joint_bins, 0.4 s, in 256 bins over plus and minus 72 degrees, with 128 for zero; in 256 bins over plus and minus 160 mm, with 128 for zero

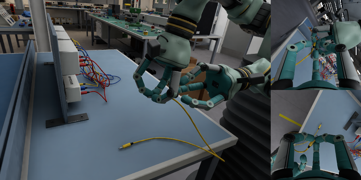R joints 114 14 -119 85 -101 76 -46, 602 -61 187, 28 -1 -96, 2 -100 2, 4, tips 0 -13 132, 4 4 132, -9 7 131. L joints 70 12 -97 124 33 -136 -40, 535 -34 212, 99 -12 -9, 9 -1 100, 26, tips 0 21 147, 19 -11 147, -18 -11 147. Torso joints 399. Base. Camera 801 231 384, -42 -79 -46, -90 43 8

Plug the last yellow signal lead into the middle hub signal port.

128 128 128 128 128 128 128 0 128 128 128 129 128 129 127 128 127 129 122 123 112 124 135 132 48 128 128 128 128 128 128 128 128 128 129 128 128 128
